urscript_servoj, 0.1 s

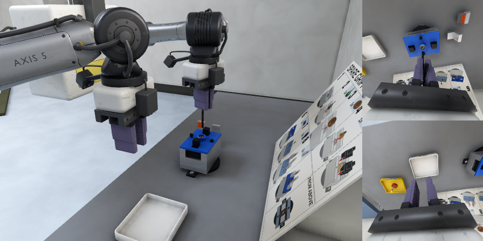R joints 89 67 -78 111 94 -101 44, 463 -367 185, 0 0 -100, -1 100 0, 19. L joints 96 -1 -88 77 95 -93 56, 507 -118 175, 0 1 -100, 38 92 1, 5. Torso joints 282. Base. Camera 701 -684 390, -38 83 -40, 91 41 -2
servoj([1.5612, 1.1711, -1.3615, 1.9386, 1.6416, -1.7638, 0.7627]) # right
rq_move(202) # right
servoj([1.6673, -0.0259, -1.5343, 1.3413, 1.6523, -1.6299, 0.9774]) # left
rq_move(243) # left
set_torso([0.282])
set_base([0.000, 0.000, 0.0000])

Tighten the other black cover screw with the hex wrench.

servoj([1.5581, 1.1718, -1.3632, 1.9396, 1.6387, -1.7600, 0.7625]) # right
servoj([1.6784, -0.0152, -1.5522, 1.3844, 1.6710, -1.6133, 1.4448]) # left
rq_move(255) # left
set_torso([0.284])
